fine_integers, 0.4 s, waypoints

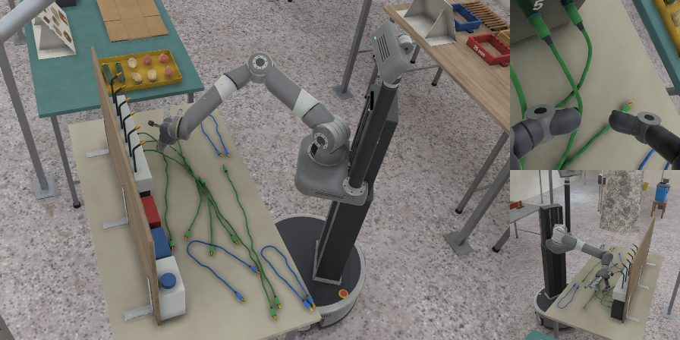R 756 -51 904, 45 -53 -72, -15 -84 52, 27, tips 0 -26 158, 30 125 157, 0 24 160, -30 123 159. Base. Camera 231 1498 2454, 5 -68 -73, -98 -17 9
75623,-5058,90425,24846,-162,6534,2666,0,-2603,15765,3034,12466,15708,0,2393,15984,-3034,12277,15878,0,0,0

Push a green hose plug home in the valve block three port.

74292,-9419,90391,25408,-5817,4879,2723,0,-2587,15771,3034,12484,15753,0,2413,15996,-3034,12524,15638,-1,0,5
